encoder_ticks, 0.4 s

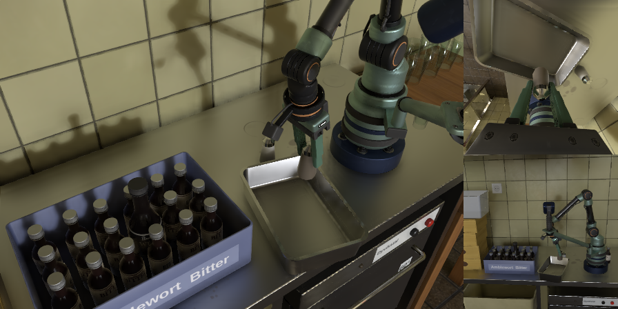R joints -57 6 126 66 -171, 143 223 146, -16 -24 -96, 74 -67 5, 32. Camera 170 902 705, 14 -75 -64, -98 -19 0
1396,2112,3476,2795,108,32

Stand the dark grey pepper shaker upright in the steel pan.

1399,2138,3477,2766,100,22
